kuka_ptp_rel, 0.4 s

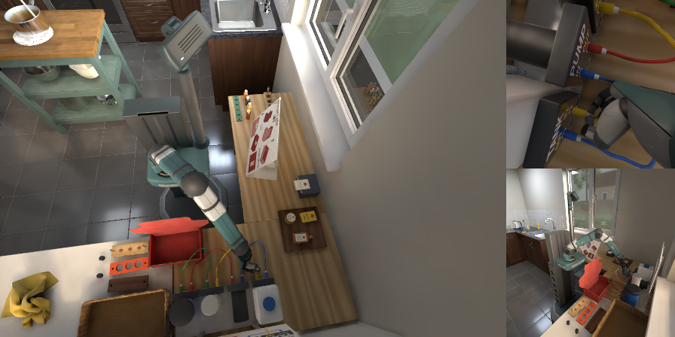R joints -35 53 88 13 151, 612 387 799, 50 70 -50, -9 -54 -84, 0, tips 17 37 106, 20 55 108, 7 44 66. Torso joints 596. Base. Camera 640 281 2037, -43 12 -89, 15 99 6

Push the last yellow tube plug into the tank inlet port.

PTP_REL {A1 0.42, A2 1.03, A3 -2.58, A4 1.56, A5 -0.38}
SET_middle({middle_x 0.0, middle_y 0.5, middle_z -1.9})
